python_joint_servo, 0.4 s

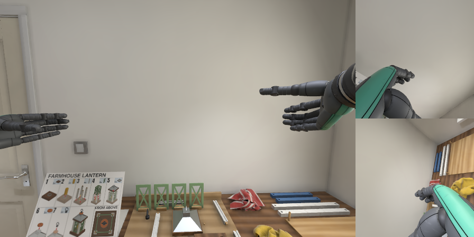R joints 25 123 20 129 -98 59 -7, 439 -263 648, 89 44 -7, 37 -82 -43, 96, tips 15 -12 123, 21 106 124, 4 106 125, -13 107 122, -28 104 102. L joints 34 44 22 110 94 -66 66, 463 296 599, 22 -97 2, -97 -22 -8, 96, tips 15 12 123, 21 -106 124, 4 -106 125, -13 -107 122, -28 -104 102. Torso joints 365. Base. Head -2 5. Camera 103 -3 646, 99 -4 -11, -4 -100 0
right.servo_j([0.429, 2.141, 0.343, 2.251, -1.710, 1.022, -0.118])
right.gripper.move(0.096)
right.move_thumb(0.015, -0.012, 0.123)
right.move_index(0.021, 0.106, 0.124)
right.move_middle(0.004, 0.106, 0.125)
right.move_ring(-0.013, 0.107, 0.122)
right.move_little(-0.028, 0.104, 0.102)
left.servo_j([0.592, 0.766, 0.392, 1.916, 1.635, -1.159, 1.156])
left.gripper.move(0.096)
left.move_thumb(0.015, 0.012, 0.123)
left.move_index(0.021, -0.106, 0.124)
left.move_middle(0.004, -0.106, 0.125)
left.move_ring(-0.013, -0.107, 0.122)
left.move_little(-0.028, -0.104, 0.102)
torso.move(0.365)
base.move(0.000, 0.000, 0.000)
head.move(-0.043, 0.083)

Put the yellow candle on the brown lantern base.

right.servo_j([0.424, 2.147, 0.349, 2.249, -1.708, 1.020, -0.115])
left.servo_j([0.593, 0.765, 0.393, 1.911, 1.638, -1.161, 1.153])
base.move(0.073, -0.098, 0.167)
